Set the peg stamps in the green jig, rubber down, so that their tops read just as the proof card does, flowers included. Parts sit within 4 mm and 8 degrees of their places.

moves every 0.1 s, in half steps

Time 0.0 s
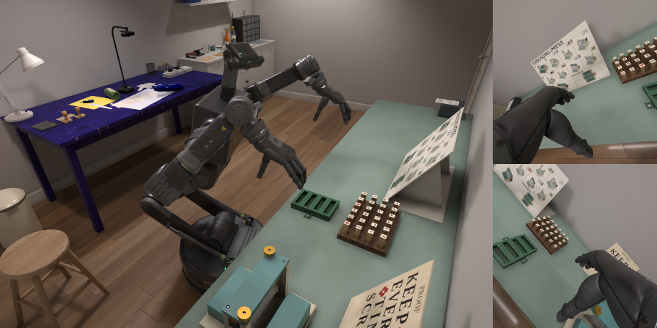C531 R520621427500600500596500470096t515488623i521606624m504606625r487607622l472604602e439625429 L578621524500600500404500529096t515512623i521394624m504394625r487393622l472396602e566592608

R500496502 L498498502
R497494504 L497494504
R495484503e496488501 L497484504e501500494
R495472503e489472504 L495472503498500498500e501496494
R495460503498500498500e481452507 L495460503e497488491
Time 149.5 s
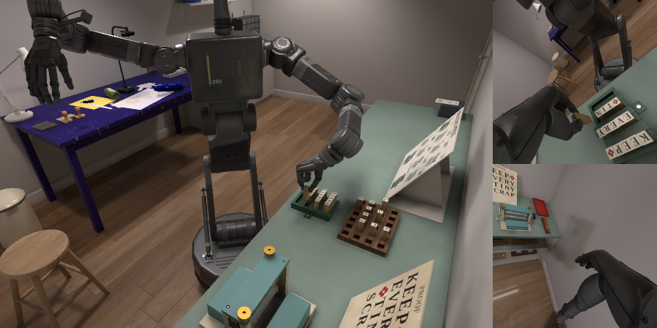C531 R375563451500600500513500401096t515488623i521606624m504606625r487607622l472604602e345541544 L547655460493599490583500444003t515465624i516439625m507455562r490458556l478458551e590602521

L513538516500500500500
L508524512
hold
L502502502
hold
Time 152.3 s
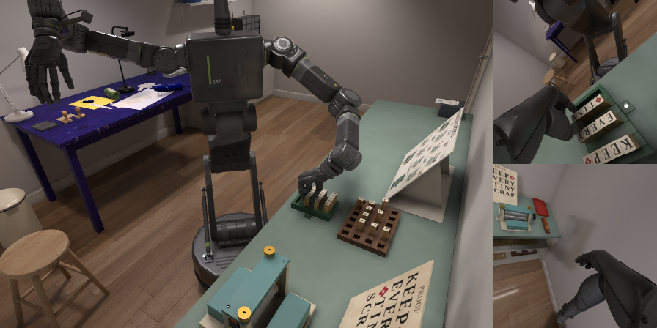C531 R375562451500600500513500401096t515488623i521606624m504606625r487607622l472604602e345541544 L549668464493599491582501443006t515467624i516438626m507455562r490458556l478458551e589606523

Lt500502500i500498500
hold
hold
L500496502
L502486502m500500501
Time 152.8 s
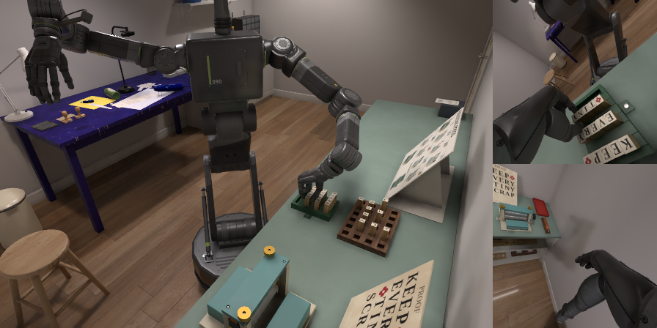C531 R375562451500600500513500401096t515488623i521606624m504606625r487607622l472604602e345541544 L549668464493599491582501443008t515469624i516436626m507455562r490458556l478458551e590606523

L504472501500496500500t500501500m500501505r500502503l500501501
L510456500500484500500m500503505r500502506l501502505
L518450499500464500500m500500505r500501505l500502504
L533464499502436500500t500501500m500500503r500500503l501502506e548480551
L543484497502412500500m500500502r500500502e553482570
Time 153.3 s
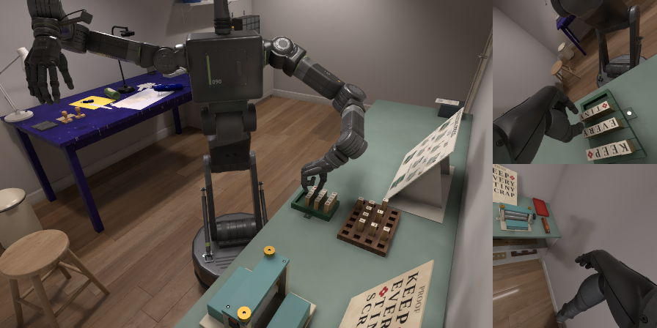C531 R375562451500600500513500401096t515488623i521606624m504606625r487607622l472604602e345541544 L552659464496599490593500464009t515470624i516436626m507456568r490459561l478460555e596602529

L551496496504398501500m499500502r500500502l501500504e553482582
L554498495504390501500m499500502r500500502l500500502e549476583
L556500495504386501500m500500502r500500502
L554498493502390502500m500500502r500500502
L552498492502396502500m500500502r500500502
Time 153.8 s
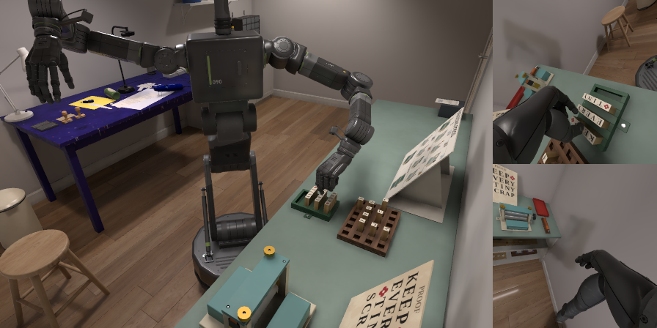C531 R375562451500600500513500401096t515488623i521606624m504606625r487607622l472604602e345541544 L566659463504600494586500551009t515470624i516436626m506457571r490460565l478461559e607596548

L548498494502402502500m500500502
L545500495501404504500m500500502e507504542
L546500493501404504500m500500502e493534539
L550502494501400504500e485548530
L552500492502394502500e482546513
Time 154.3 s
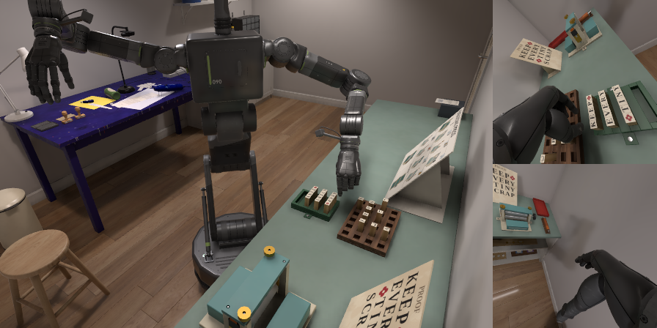C531 R375562451500600500513500401096t515488623i521606624m504606625r487607622l472604602e345541544 L577659461503600499521500598009t515470624i516436626m506457574r490460566l478461559e608599557

L556500493500388502500
L558500491500386502500
L556504493499392504500
L552512494500398502500
L541514497500416500500
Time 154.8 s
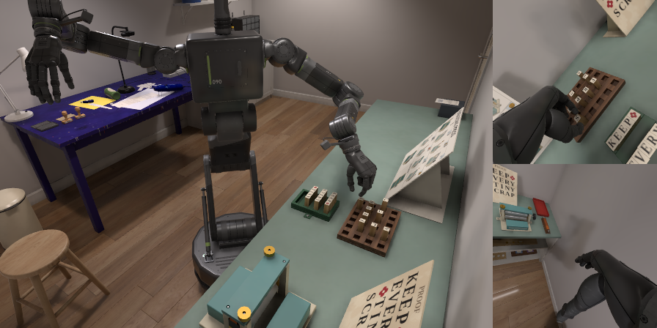C531 R375562451500600500513500401096t515488623i521606624m504606625r487607622l472604602e345541544 L590659460500600500436500577009t515470624i516436626m506457574r490460566l478461559e601610554

L527514498500444500500
L514510498500470500500
hold
hold
L500500502
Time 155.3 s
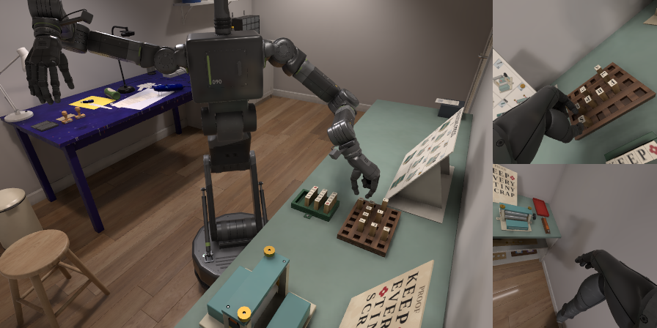C531 R375562451500600500513500401096t515488623i521606624m504606625r487607622l472604602e345541544 L594661459500600499418500557009t515470624i516436626m506457574r490460566l478461559e597615550

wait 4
L500500500
hold
hold
L502508498502500500500
L502518498
L500526498
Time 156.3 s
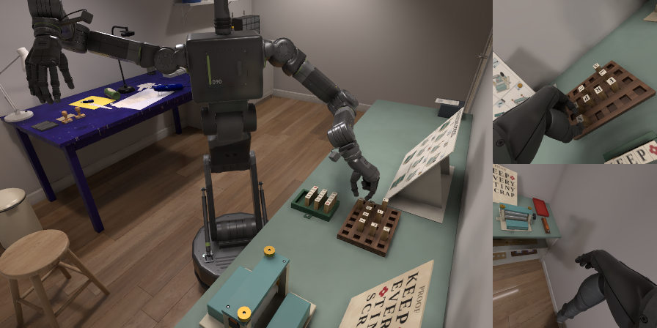C531 R375562451500600500513500401096t515488623i521606624m504606625r487607622l472604602e345541544 L594664459500600501418500557009t515470624i516436626m506457574r490460566l478461559e596616549

L500528500
L500522500
L502516500t500498500i500504500
Lt500496500i500506500
Lt500496500i500506500
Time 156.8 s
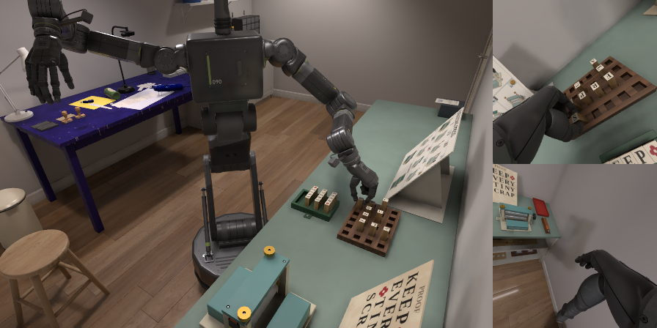C531 R375562451500600500513500401096t515488623i521606624m504606625r487607622l472604602e345541544 L594668459500600501418500557006t515469624i516439626m506457574r490460566l478461559e595617550

Lt500496500i500506500
Lt501497499i501505498
Lt501493498i502509497m500500498r500500498l500500499
Lt501488496i502512495m500500497r500500497l501500497
Lt501487496m500500497
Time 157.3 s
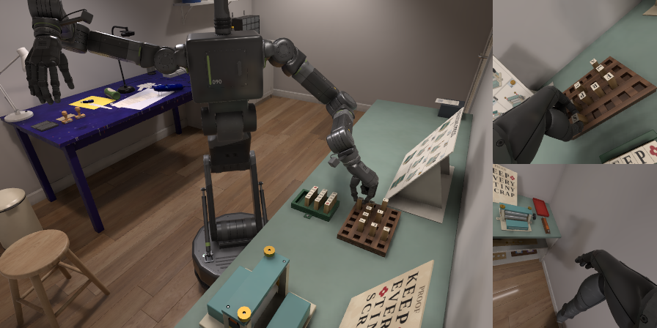C531 R375562451500600500513500401096t515488623i521606624m504606625r487607622l472604602e345541544 L594668459500600500418500557004t515468624i516442626m506457572r490460564l479461558e595617550

Lt501487496i501512496m500500497r500500497l501499497
L500488500i502512496m500500497r500500497l501499498
L500470500m500500497l500499498
L500438502m500500497r500500497l500500498e517478495
L495418503e520472491
